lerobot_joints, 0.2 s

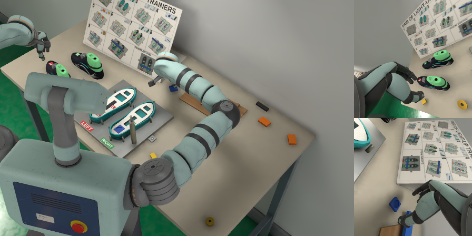R joints 92 52 -70 91 77 -79 53, 656 -133 62, 16 -30 -94, 87 49 0, 41, tips 13 3 104, 13 76 106, 5 37 62. L joints 126 93 -92 117 110 -90 90, 521 298 212, -1 0 -100, -98 -20 1, 31, tips 13 -18 104, 18 -61 105, 3 -61 105. Torso joints 164. Base. Camera -444 -414 1195, 62 15 -77, 24 -97 1
{"right_j1.pos": 92.2, "right_j2.pos": 51.6, "right_j3.pos": -69.8, "right_j4.pos": 91.1, "right_j5.pos": 77.2, "right_j6.pos": -79.3, "right_j7.pos": 53.0, "right_grip.pos": 50, "right_thumb_x.pos": 12.8, "right_thumb_y.pos": 3.1, "right_thumb_z.pos": 104.3, "right_index_x.pos": 12.6, "right_index_y.pos": 75.6, "right_index_z.pos": 105.6, "right_middle_x.pos": 5.1, "right_middle_y.pos": 36.9, "right_middle_z.pos": 62.1, "left_j1.pos": 125.8, "left_j2.pos": 93.2, "left_j3.pos": -91.8, "left_j4.pos": 117.0, "left_j5.pos": 110.1, "left_j6.pos": -90.2, "left_j7.pos": 90.2, "left_grip.pos": 38, "left_thumb_x.pos": 13.0, "left_thumb_y.pos": -17.6, "left_thumb_z.pos": 104.0, "left_index_x.pos": 17.8, "left_index_y.pos": -60.7, "left_index_z.pos": 105.3, "left_middle_x.pos": 3.3, "left_middle_y.pos": -60.8, "left_middle_z.pos": 105.3, "t1.pos": 164.1, "forward.pos": 0.0, "left.pos": 0.0, "turn_left.pos": 0.0}

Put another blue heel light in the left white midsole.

{"right_j1.pos": 91.3, "right_j2.pos": 51.5, "right_j3.pos": -70.0, "right_j4.pos": 91.2, "right_j5.pos": 76.1, "right_j6.pos": -78.6, "right_j7.pos": 53.2, "right_grip.pos": 38, "right_thumb_x.pos": 12.8, "right_thumb_y.pos": 8.0, "right_thumb_z.pos": 104.3, "right_index_x.pos": 12.6, "right_index_y.pos": 65.7, "right_index_z.pos": 105.6, "right_middle_x.pos": 5.1, "right_middle_y.pos": 36.6, "right_middle_z.pos": 61.8, "left_j1.pos": 125.8, "left_j2.pos": 93.2, "left_j3.pos": -91.8, "left_j4.pos": 117.0, "left_j5.pos": 110.1, "left_j6.pos": -90.2, "left_j7.pos": 90.2, "left_grip.pos": 38, "left_thumb_x.pos": 13.1, "left_thumb_y.pos": -17.5, "left_thumb_z.pos": 104.0, "left_index_x.pos": 17.4, "left_index_y.pos": -61.1, "left_index_z.pos": 105.1, "left_middle_x.pos": 3.3, "left_middle_y.pos": -60.8, "left_middle_z.pos": 105.3, "t1.pos": 164.1, "forward.pos": 0.2, "left.pos": 0.0, "turn_left.pos": 0.0}
